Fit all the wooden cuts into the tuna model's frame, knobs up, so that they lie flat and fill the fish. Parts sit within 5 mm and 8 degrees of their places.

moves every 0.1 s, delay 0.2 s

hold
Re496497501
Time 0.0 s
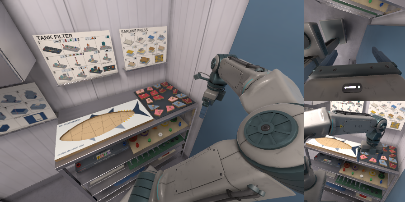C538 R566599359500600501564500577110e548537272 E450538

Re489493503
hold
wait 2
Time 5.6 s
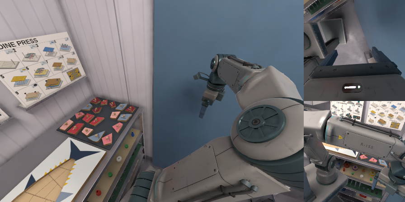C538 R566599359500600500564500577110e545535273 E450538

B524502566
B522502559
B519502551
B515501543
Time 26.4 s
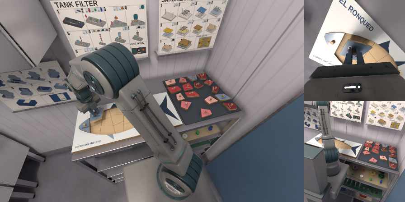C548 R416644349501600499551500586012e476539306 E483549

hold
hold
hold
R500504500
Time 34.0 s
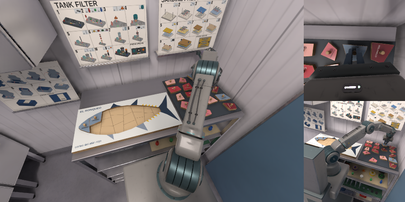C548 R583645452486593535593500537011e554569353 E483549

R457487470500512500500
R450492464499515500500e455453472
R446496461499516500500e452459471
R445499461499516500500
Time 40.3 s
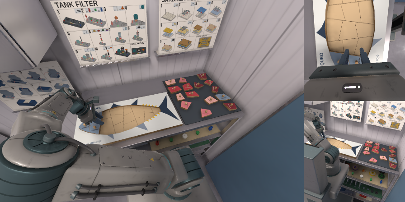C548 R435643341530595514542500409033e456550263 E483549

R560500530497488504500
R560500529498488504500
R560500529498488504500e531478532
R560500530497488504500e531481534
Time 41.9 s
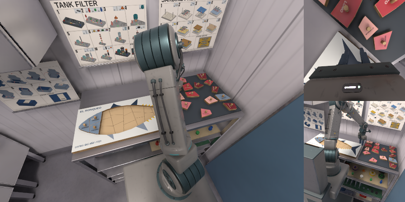C548 R537643391502600503591500458033e506535322 E483549

R525506511498495501500
R516507507
R509507504500499500500
R504504502500499500500
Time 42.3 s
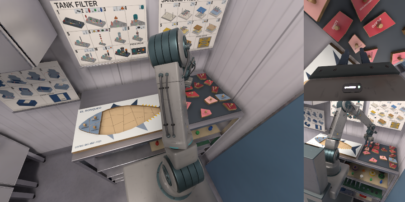C548 R548645396500600500594500465033e512539331 E483549

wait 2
R500500500
R500501500
R500508500
R499515499
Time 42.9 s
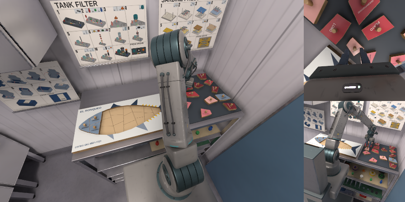C548 R549646397500600500594500466033e512540333 E483549

R499516499
R500513500
R500508500
R500504500500500500467
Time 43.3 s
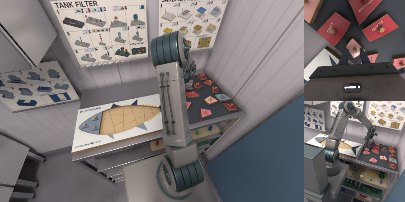C548 R549652396500600500594500466033e512542335 E483549

hold
hold
hold
R501499500
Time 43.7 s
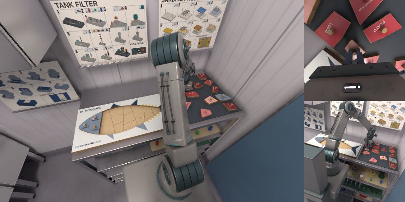C548 R549653396500600500594500466012e512543336 E483549

R501492500
R500484499
R494478498
R488476496
R476478493
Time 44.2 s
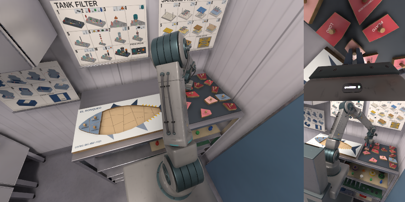C548 R549649396500600500594500466012e512540332 E483549

R465482489500499500500e483487476
R451487485
R441492482500499500500
R438497481500499500500
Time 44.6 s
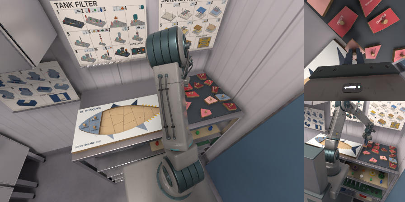C548 R537640392500600500594500467012e506534322 E483549

R437499480500499500500
R437500481500498500500
R437500480
R437500480e481499481
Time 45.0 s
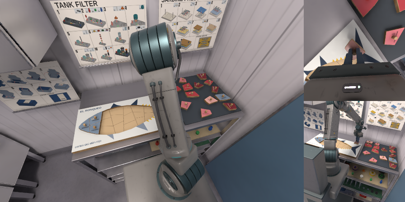C548 R511639384500600500595500468012e499530311 E483549

R437500481499499501500e479501482
R437500481
R438500481500498500500
R438500480
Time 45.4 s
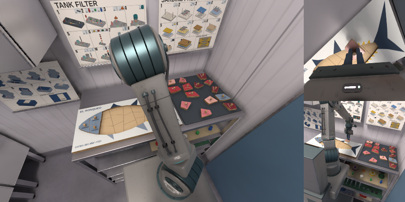C548 R484639376500600500595500470012e491530303 E483549

R437500480
R437500481500499501500
R438500482
R443502482500499500500
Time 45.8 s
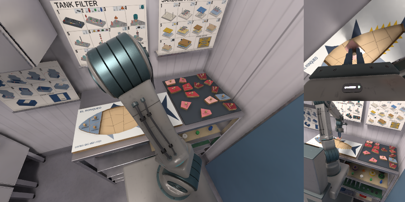C548 R457639367500600500596500471012e482533297 E483549

R451505484500499500500e475513492
R461509488
R471512491500499501500
R481513494
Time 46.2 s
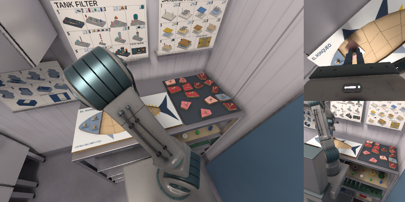C548 R434641360500600500596500473012e472538294 E483549

R488512497
R495507499
R499503500
hold
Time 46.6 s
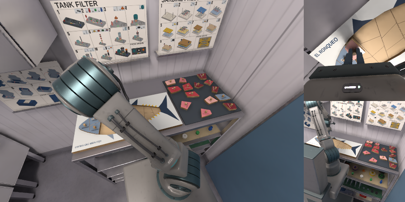C548 R426646357500600500596500474012e468541295 E483549

hold
R501504501
R503508501500501500500
R502510501
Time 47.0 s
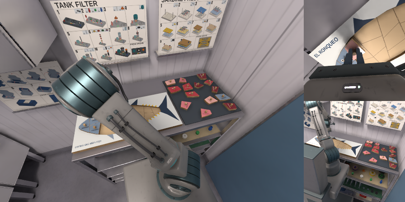C548 R426646358500600500596500474012e468542295 E483549

R501509500
R499508501
R498507502
R498506501
